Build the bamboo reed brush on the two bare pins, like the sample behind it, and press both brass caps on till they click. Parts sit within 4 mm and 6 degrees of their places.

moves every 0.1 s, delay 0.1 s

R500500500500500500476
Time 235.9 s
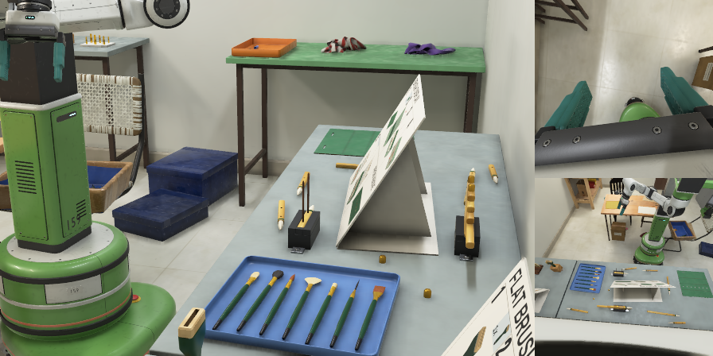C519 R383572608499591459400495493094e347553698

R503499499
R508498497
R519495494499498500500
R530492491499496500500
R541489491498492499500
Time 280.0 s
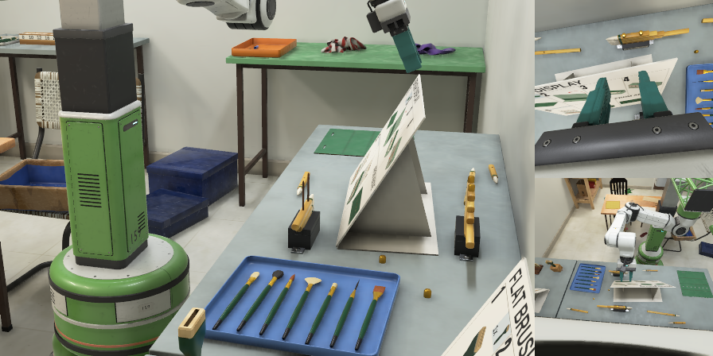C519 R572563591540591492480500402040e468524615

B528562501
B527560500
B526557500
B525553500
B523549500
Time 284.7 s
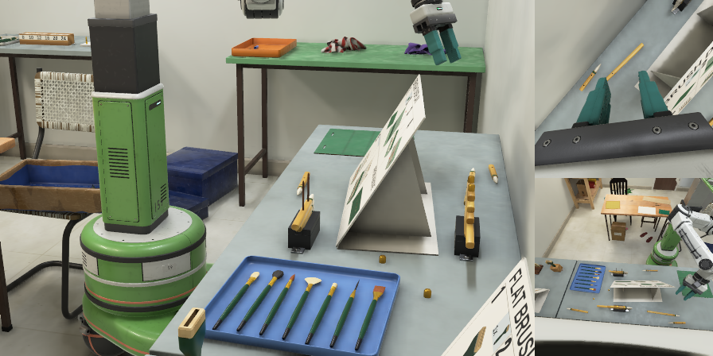C519 R604575662529587460419500442040e504514677

R517541505498519499500
R516541505498519499500
R515541505499519499500
R515540506499519500500
R515540506499519500500
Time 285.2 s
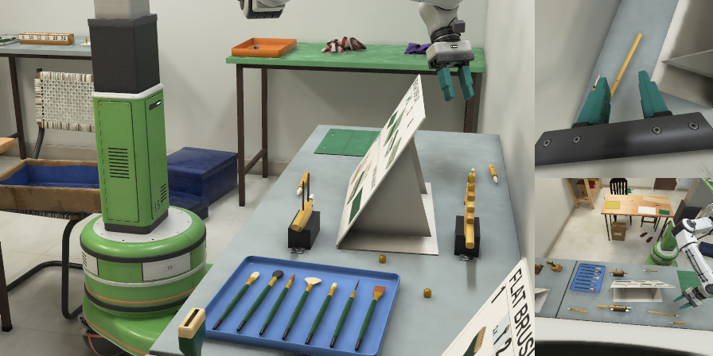C519 R613597665514585450404500473040e525523678

R516541506499519500500
R515541506500519500500
R515543507500518500500
R515543506500518500500
R513541506499516500500
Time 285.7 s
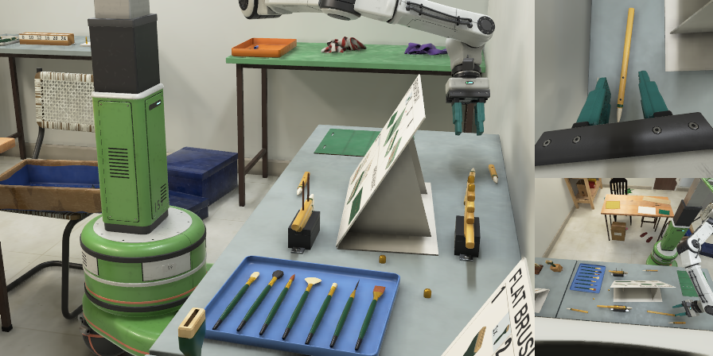C519 R621619668496585447400500507040e545538685

R510536505499512500500
R506527503500507499500
R503517501500503499500
R500507500500501500500
hold
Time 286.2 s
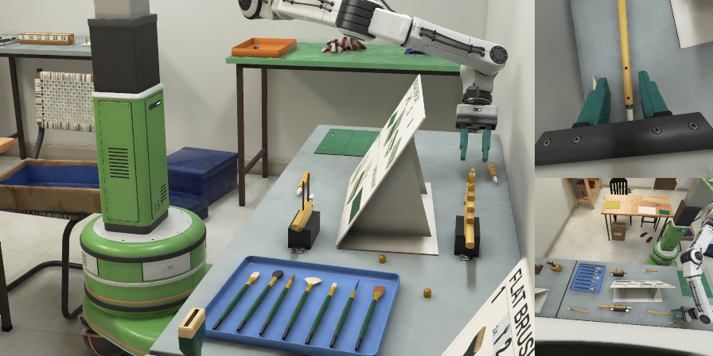C519 R625634669488585448403500523040e556552692

R500499500
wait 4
R500499500
hold
hold
hold
R499503499
R499507499
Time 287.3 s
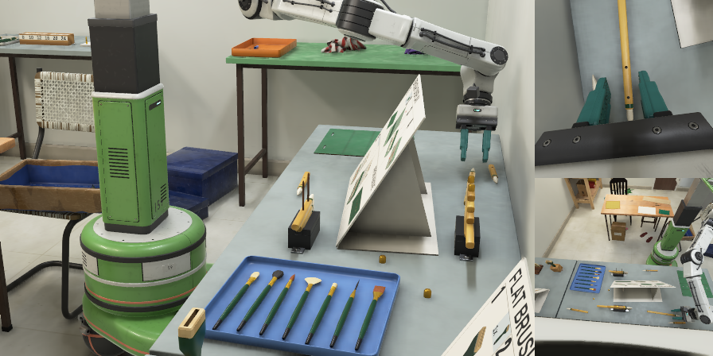C519 R625634670488585448403500523040e557552693

R499513500
R500517500500501499486
R499517500
R499514500
R500510500
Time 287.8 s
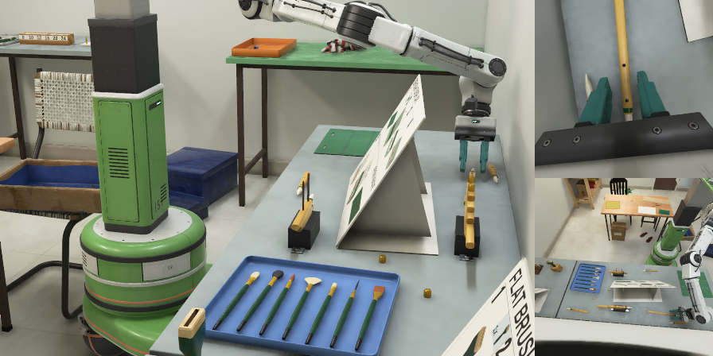C519 R625642669488585448403500524032e557556694

R500509500
hold
R500501500
hold
R500499500500500500474
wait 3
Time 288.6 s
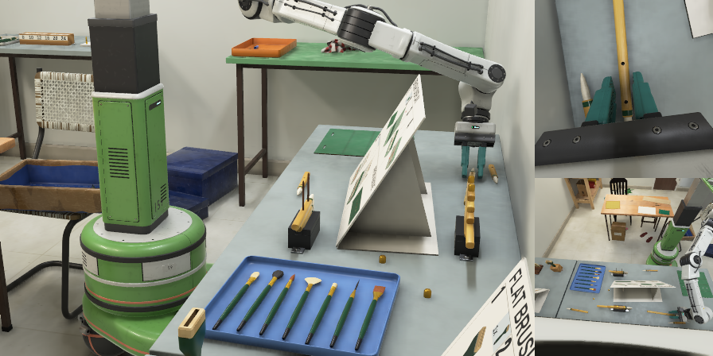C519 R625645669488585449403500524026e558558695

hold
hold
hold
hold
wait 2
R500494500
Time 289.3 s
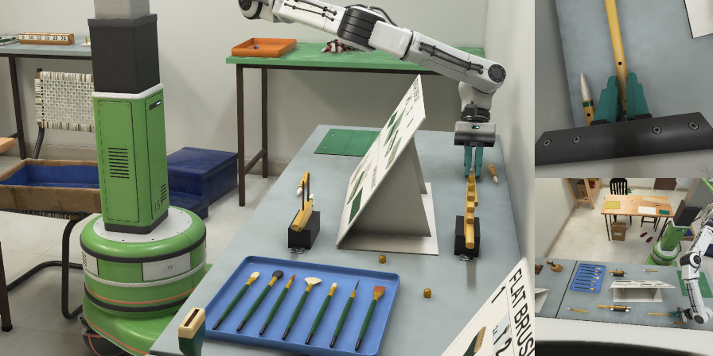C519 R625645669488585449403500524013e558558695

R500486500
R499473499
R497463498
R493452496
R491447494
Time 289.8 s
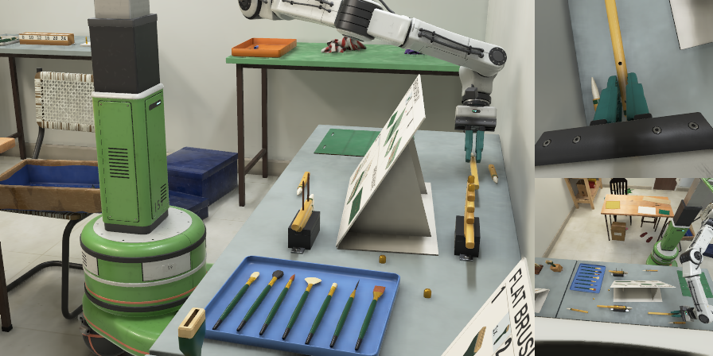C519 R624632669488585448403501524013e556552692

R488444490
R485445488500500501500
R481447486
R479449485
R477451482
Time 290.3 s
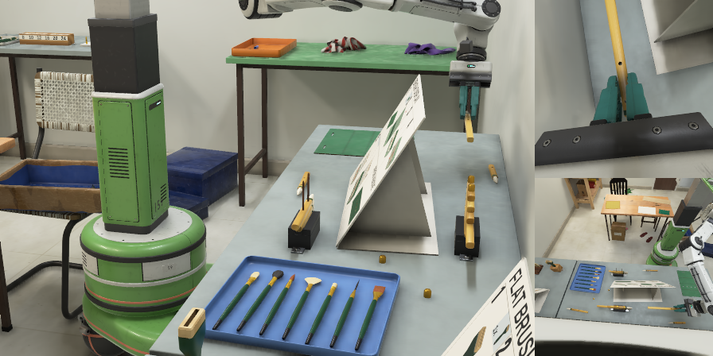C519 R616604663488585448403500524013e546534685

R475452480500500500500
R471455478
R468458476499499500500
R466462474
R463466472
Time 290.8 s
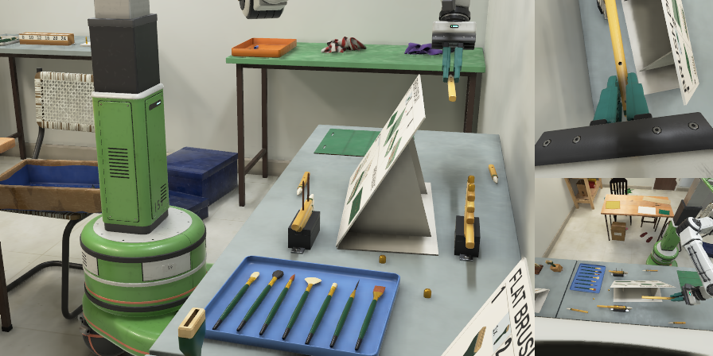C519 R602580652488584448403501523013e529518681

R460473470
R457481468
R455493467
R455505468
R456517470
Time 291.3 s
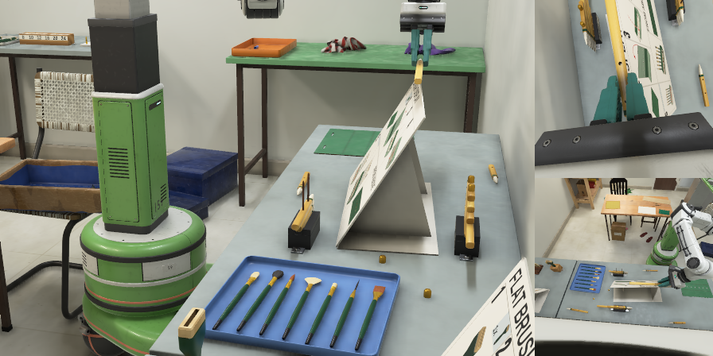C519 R580570635488584448403501523013e507511678

R457525472500501500500
R458531475e467519494
R459533477
R458532477500501500500
R457529477
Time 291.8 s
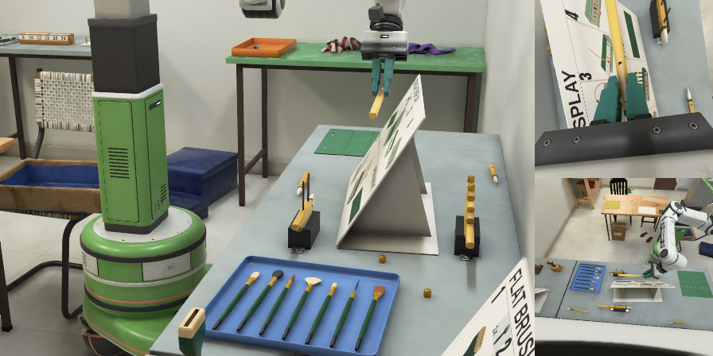C519 R557585621488584448403501524013e489518676

R455526476
R455524474
R457524471500501500500
R461525469
R470526470
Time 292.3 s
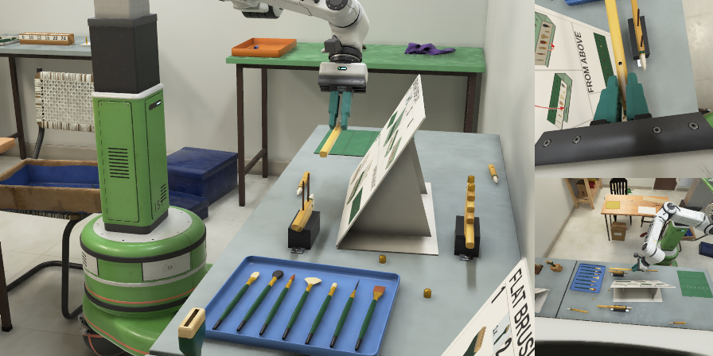C519 R534599607487585448403500525013e473526676

R479525472
R488519479
R494512487
R498505495
R500502499
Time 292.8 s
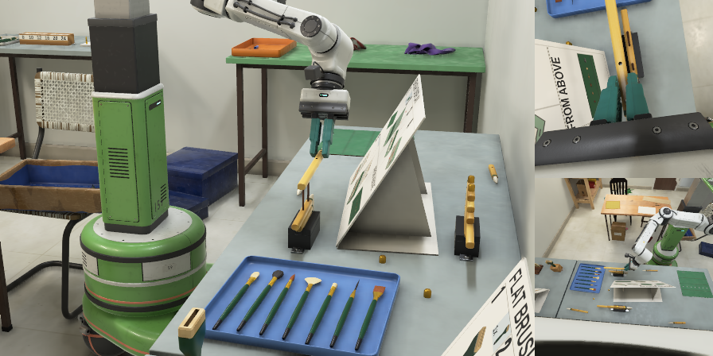C519 R526609596487585448403500525013e471535676

hold
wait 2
R498500496
R494501490
R489502481
R485502476
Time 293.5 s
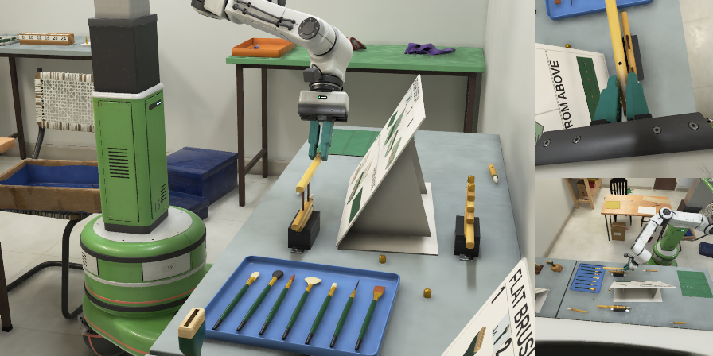C519 R525610594487585448403500525013e472537675

R486503477
R489504483500499500500
R494504491
R498505497500500500500
R500506500
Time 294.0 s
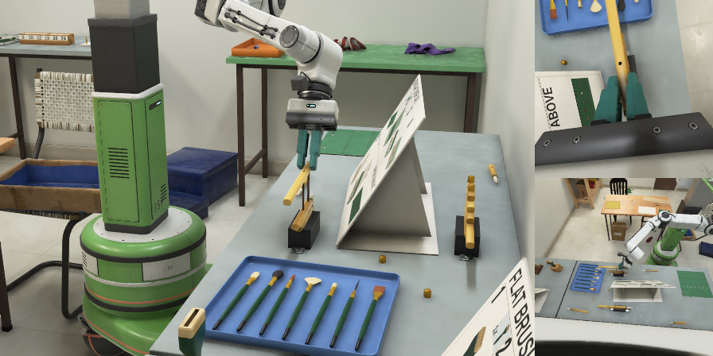C519 R519611585487585449403500524013e473541675

R500508500
R500511500
R500516500
R500524500
R500529500
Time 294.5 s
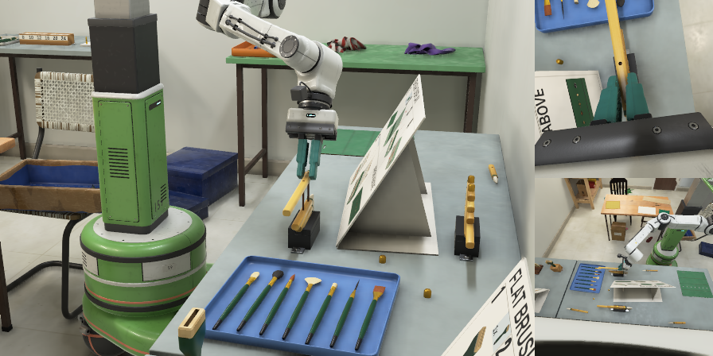C519 R519617585487585449403500525013e474544674

R500525500
R500517500
R500508500
hold
R499500500
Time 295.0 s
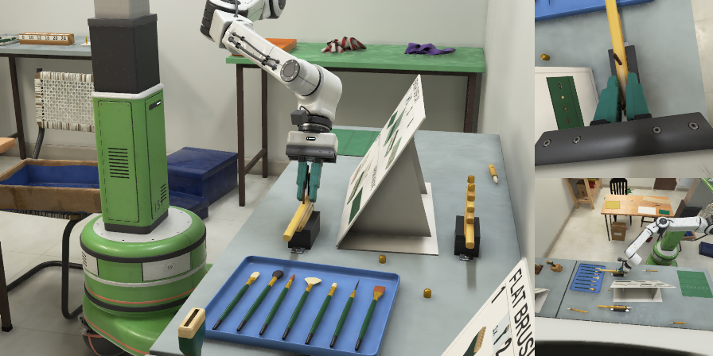C519 R519628584487585449403500525013e476550674

hold
hold
R500500500500500500511
hold
hold
hold
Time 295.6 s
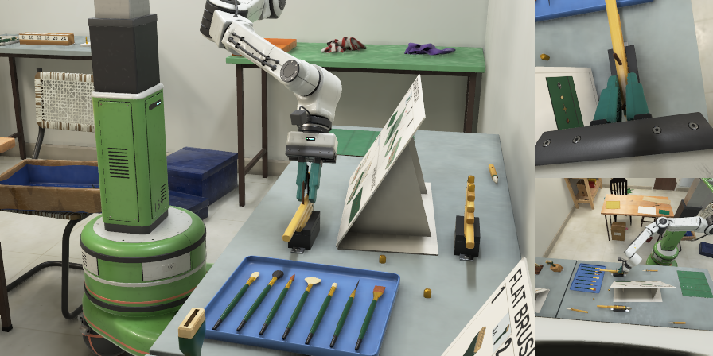C519 R519628585487585449403500525014e476550674

hold
hold
R500497500500500500516
R500491501
R500481502
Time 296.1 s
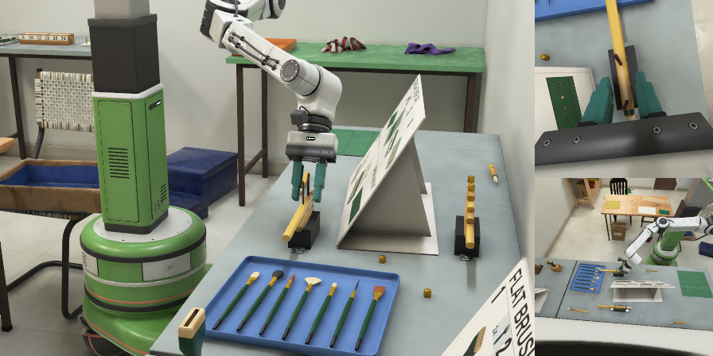C519 R519627584487585449403500525037e476550674

R500469503
R504460505
R511457508500499500500
R521466511499498500500
R530484513498497501500
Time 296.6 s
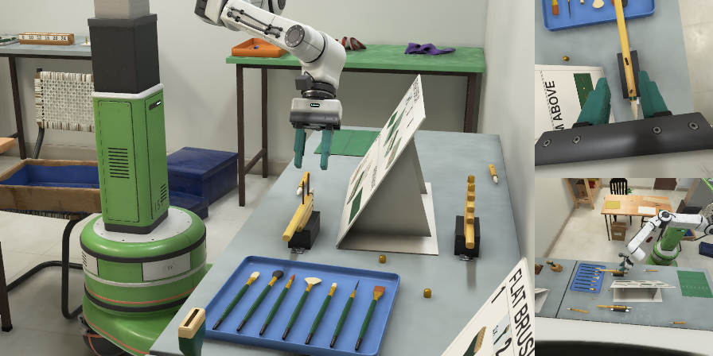C519 R522609587488585448403500524040e473540675

R531497512498497501500
R523501508498497501500
R511501504
R505501502
hold
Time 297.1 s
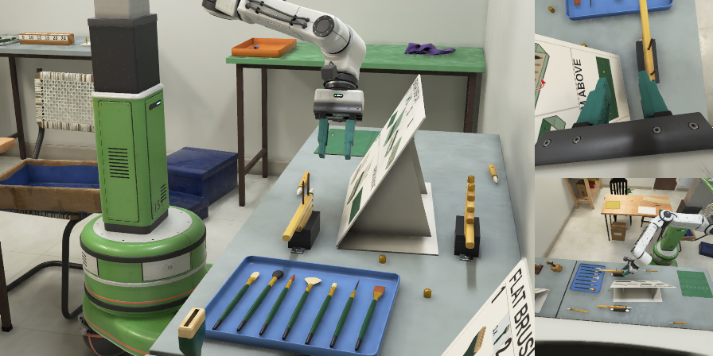C519 R533608592489583445402500519040e478537674

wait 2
B500497500
B501492500
B502485500
B503479500
B504474500
